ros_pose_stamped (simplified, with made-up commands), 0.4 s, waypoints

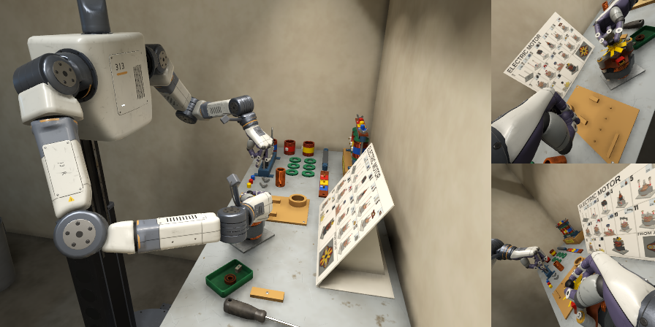R 468 19 165, -48 84 -25, 87 49 0, 5, tips 15 32 124, 16 59 125, 7 45 64, -10 42 57, -22 41 52. L 443 252 162, -3 1 -100, -87 49 3, 0, tips 21 -43 80, 18 -44 123, 6 -44 74, -10 -41 66, -22 -39 60. Base. Camera 668 -846 644, -22 89 -39, 97 24 -1
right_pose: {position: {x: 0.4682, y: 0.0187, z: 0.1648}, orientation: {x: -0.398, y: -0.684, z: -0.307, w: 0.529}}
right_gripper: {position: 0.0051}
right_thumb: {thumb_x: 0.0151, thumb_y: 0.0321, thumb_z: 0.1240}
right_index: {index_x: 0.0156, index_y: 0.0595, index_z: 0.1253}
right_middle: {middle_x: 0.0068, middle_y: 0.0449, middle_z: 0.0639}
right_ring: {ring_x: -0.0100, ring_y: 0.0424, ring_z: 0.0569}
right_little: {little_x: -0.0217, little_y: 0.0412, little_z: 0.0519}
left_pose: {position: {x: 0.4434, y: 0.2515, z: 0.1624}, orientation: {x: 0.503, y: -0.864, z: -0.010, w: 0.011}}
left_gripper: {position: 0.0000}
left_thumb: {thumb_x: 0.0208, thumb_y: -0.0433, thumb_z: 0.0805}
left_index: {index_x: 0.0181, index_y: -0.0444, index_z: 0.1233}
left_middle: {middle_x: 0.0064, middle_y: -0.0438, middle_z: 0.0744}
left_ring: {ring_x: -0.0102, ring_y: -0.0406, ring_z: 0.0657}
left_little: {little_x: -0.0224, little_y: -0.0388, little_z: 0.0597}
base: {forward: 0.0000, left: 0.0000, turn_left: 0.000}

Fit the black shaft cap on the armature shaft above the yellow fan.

right_pose: {position: {x: 0.4677, y: 0.0195, z: 0.1627}, orientation: {x: -0.398, y: -0.684, z: -0.307, w: 0.529}}
right_gripper: {position: 0.0000}
right_thumb: {thumb_x: 0.0160, thumb_y: 0.0392, thumb_z: 0.1220}
right_index: {index_x: 0.0167, index_y: 0.0523, index_z: 0.1231}
right_middle: {middle_x: 0.0067, middle_y: 0.0450, middle_z: 0.0642}
right_ring: {ring_x: -0.0100, ring_y: 0.0426, ring_z: 0.0576}
right_little: {little_x: -0.0211, little_y: 0.0410, little_z: 0.0522}
left_pose: {position: {x: 0.4433, y: 0.2513, z: 0.1624}, orientation: {x: 0.503, y: -0.864, z: -0.010, w: 0.010}}
left_thumb: {thumb_x: 0.0210, thumb_y: -0.0440, thumb_z: 0.0801}
left_index: {index_x: 0.0178, index_y: -0.0461, index_z: 0.1235}
left_middle: {middle_x: 0.0065, middle_y: -0.0438, middle_z: 0.0743}
left_ring: {ring_x: -0.0102, ring_y: -0.0406, ring_z: 0.0656}
left_little: {little_x: -0.0224, little_y: -0.0385, little_z: 0.0592}
